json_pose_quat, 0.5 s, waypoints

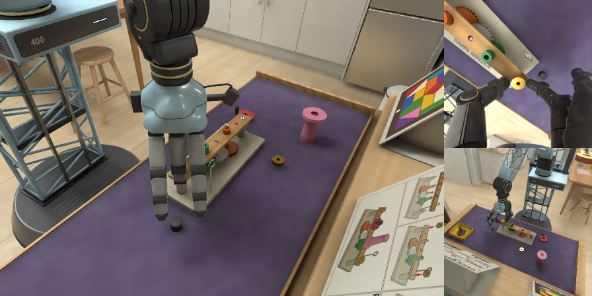R 687 -159 901, 1 0 -100, 60 -80 1, 31, tips 0 -28 175, 30 107 170, 0 26 177, -30 107 170. Camera 934 -464 1277, -35 67 -65, 87 49 4
{"arm": {"position": [0.687, -0.159, 0.901], "rotation": [0.002, 0.949, 0.316, 0.004], "gripper": 0.031, "thumb": [0.000, -0.028, 0.175], "index": [0.030, 0.107, 0.170], "middle": [0.000, 0.026, 0.177], "ring": [-0.030, 0.107, 0.170]}}

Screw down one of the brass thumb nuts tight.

{"arm": {"position": [0.687, -0.160, 0.901], "rotation": [0.002, 0.754, 0.657, 0.004], "gripper": 0.025, "thumb": [0.000, -0.026, 0.175], "index": [0.030, 0.124, 0.157], "middle": [0.000, 0.023, 0.177], "ring": [-0.030, 0.125, 0.157]}}
